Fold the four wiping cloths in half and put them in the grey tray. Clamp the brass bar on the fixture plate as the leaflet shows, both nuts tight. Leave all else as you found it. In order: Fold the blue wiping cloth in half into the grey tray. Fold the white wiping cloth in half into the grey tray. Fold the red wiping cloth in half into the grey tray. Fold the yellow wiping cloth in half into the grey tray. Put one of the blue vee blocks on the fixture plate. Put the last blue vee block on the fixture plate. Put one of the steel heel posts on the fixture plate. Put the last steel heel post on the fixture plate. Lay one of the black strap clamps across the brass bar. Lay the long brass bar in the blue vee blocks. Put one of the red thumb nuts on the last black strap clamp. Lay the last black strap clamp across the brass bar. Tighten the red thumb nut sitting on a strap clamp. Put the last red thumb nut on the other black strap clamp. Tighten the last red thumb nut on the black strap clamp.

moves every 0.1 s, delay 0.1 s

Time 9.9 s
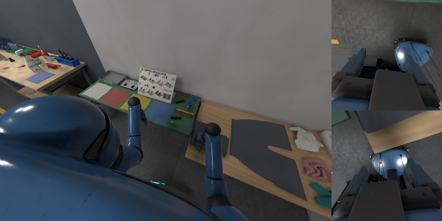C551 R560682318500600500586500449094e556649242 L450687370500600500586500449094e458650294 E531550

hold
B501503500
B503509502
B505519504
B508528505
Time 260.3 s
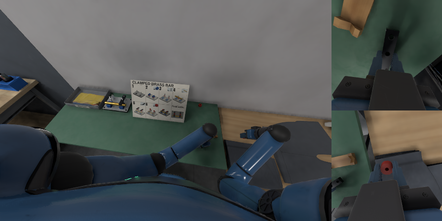C555 R626666317505594533599500484028e572650249 L558689311501600501522500402023e488641271 E509554

R485499503 L485480507503493496500
R479499504 L479482509504490496500
R472498505501500500500 L473485511504486496500
R468498506 L469486513504484495500
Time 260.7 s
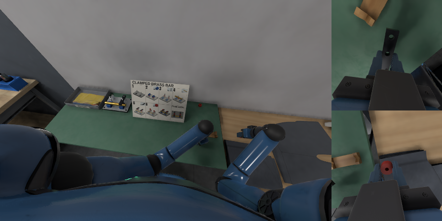C555 R620666318506594533599500484028e569651248 L552680313506600506532503405023e483644270 E509554

R467499506501499500500 L467486514505484494500
R468499506501499500500 L467487514505484495500
R467499506 L467488514505483495500
R467498507 L467488515505483495500
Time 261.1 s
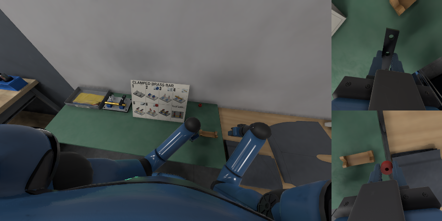C555 R606666320506594534599500485028e564652244 L539674319512598515554506416023e473648267 E509554

R466499506501499500500 L467489515504483496500
R465499506 L467490514503483496500
R465499506 L467492514503483497500
R465499506 L467494514502482497500
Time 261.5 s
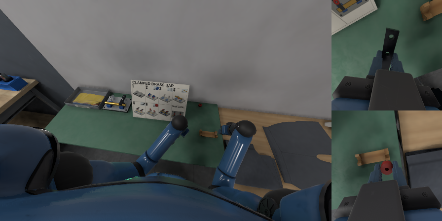C555 R591665323506593535599499485028e559653241 L524670326514596524575506434023e464651263 E509554

R465499506 L467494514502482497500
R464499506 L467494513502482498500
R464499506 L467494513502482498500
R465499506 L468495513502483498500
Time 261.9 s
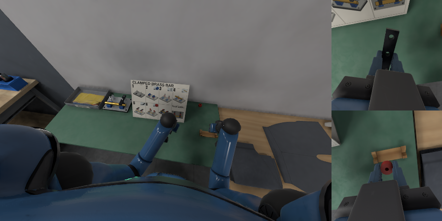C555 R575665326506593535599499485028e558653239 L509667332511595530590504457023e459652261 E509554

R468499505 L471495512502484498500
R473499504 L475495510501486498500
R481499503 L482496507501490499500
R488500502 L489497504501494499500
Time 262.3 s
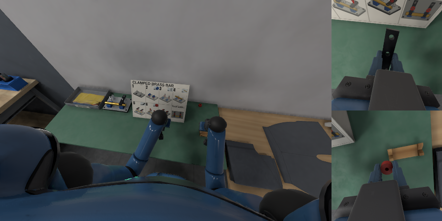C555 R561665328506593535599499485028e557653240 L497665337506594534598501480023e456652260 E509554

R494500501
L499499500
hold
hold
B500502500
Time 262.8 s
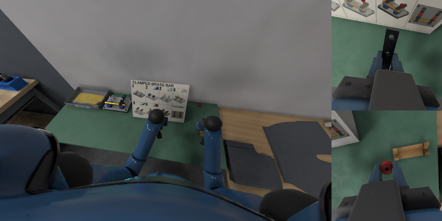C555 R558665329505593535599500485028e556653241 L493665339505593535599500485023e456652259 E509554

B501507500
B502514500
R498499500 B502521500
B503528500
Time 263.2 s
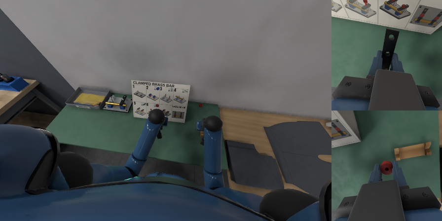C554 R557665329505593535599500485028e555653241 L493665339505593535599500485023e454652260 E509554

B504536500
B505542501
B506547501
B506551500
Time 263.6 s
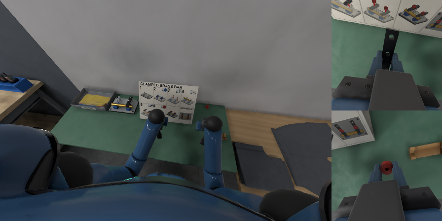C555 R558665329505593535599500485028e556653241 L493665339505593535599500485023e455652260 E509554

B506556500
B507560500
B508563500
B508565501
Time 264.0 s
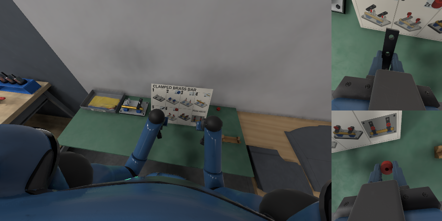C555 R558665329505593535599500485028e555653241 L493665339505593535599500485023e455652260 E509554

B508566501
B508567500
B507566500
B507565501
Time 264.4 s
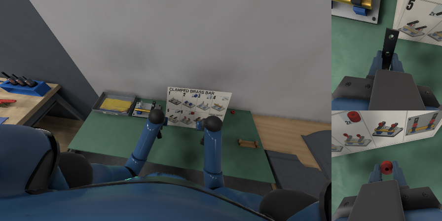C555 R558665329506593535599500485028e556653241 L494665338505593535599500485023e456652259 E509554

B507563501
B507560500
B507556500
B507552500
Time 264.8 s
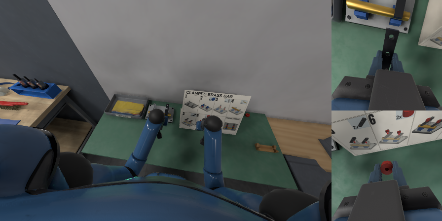C555 R558665329506593535599499485028e557653241 L494665339506593535599500485023e456652259 E509554

B506547500
B505541500
B504534501
B503528501
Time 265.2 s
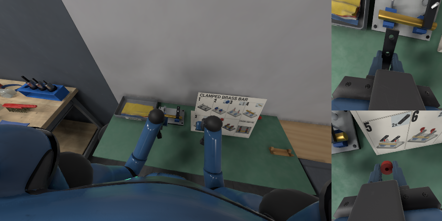C555 R558665329506593535599499485028e557653240 L494665338506593535599500485023e456652259 E509554

B502521500
B501514500
B501507500
hold
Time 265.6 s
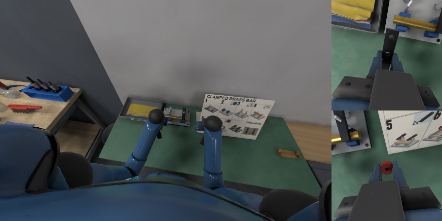C555 R558665329506593535599499485028e557653240 L494665338506593535599500485023e457652259 E509554

hold
hold
hold
hold
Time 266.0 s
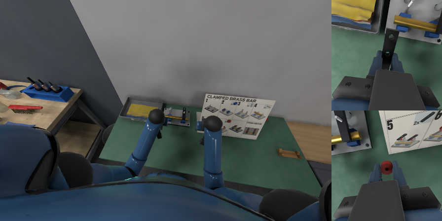C555 R558665329505593535599500485028e556653241 L493665339505593535599500485023e455652259 E509554

L501499503499500500500
L503499507498500500500
L506499512497500501500
L509500517496500501500
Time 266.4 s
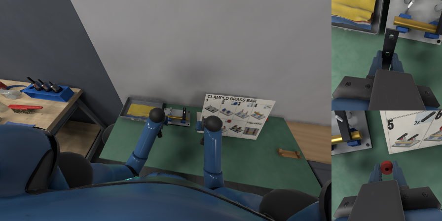C555 R558665329506593535599500485028e556653241 L494665340505594534599500485023e457652262 E509554

L512500522494500501500
L513500525493500501500
L513499526493500501500
L512499526493500501500
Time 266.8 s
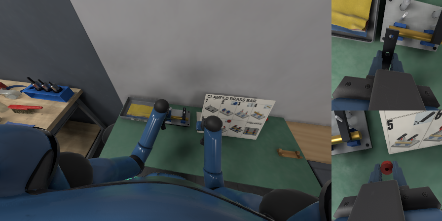C555 R558665329506593535599500485028e556653241 L499665349503597525599500485023e463649274 E509554

L513499526494500500500
L512500524494500500500
L511501521494500501500
L509502518494500501500
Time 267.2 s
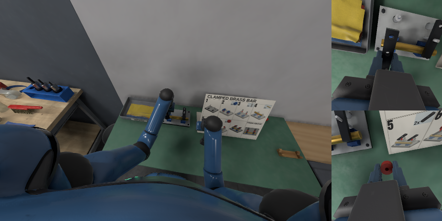C555 R558665329506593535599500485028e556653241 L504666361502599514599500485023e470642288 E509554

L507504514494500501500
L505505510495500501500
L503505507496500500500
L502504505496500500500
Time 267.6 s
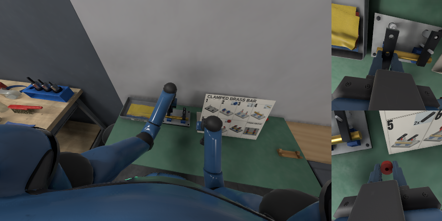C555 R558665329505593535599500485028e556653241 L508668367500600505599500485023e473636297 E509554

L502502503
L502501502499500500500
L501500500499500500500
hold
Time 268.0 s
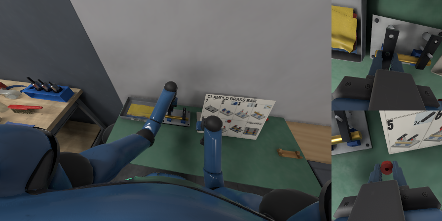C555 R558665329505593535599500485028e556653241 L509670369500600501599500485023e474633300 E509554

hold
L500499500
hold
L501500500
L501501500
L501501500
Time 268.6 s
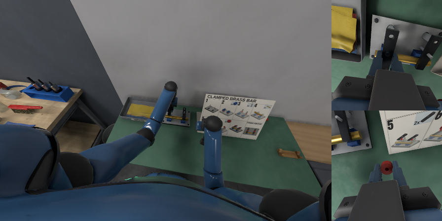C555 R558665329505593535599500485028e556653241 L509670369500600500599500485023e475633300 E509554

L500501500
L500502500
L500503499
L500502499
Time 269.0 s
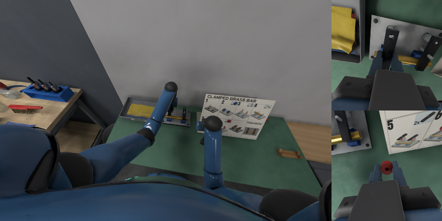C555 R558665329505593535599500485028e556653241 L509672369500600500599500485023e475633300 E509554

L500502499
L500502500
L500501500
hold
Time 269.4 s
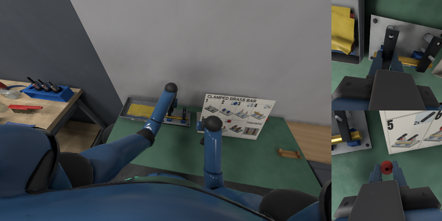C555 R558665329505593535599500485028e556653241 L509673369500600500599500485023e474634300 E509554

hold
L500500499
L500501499
L500502500
L500502500
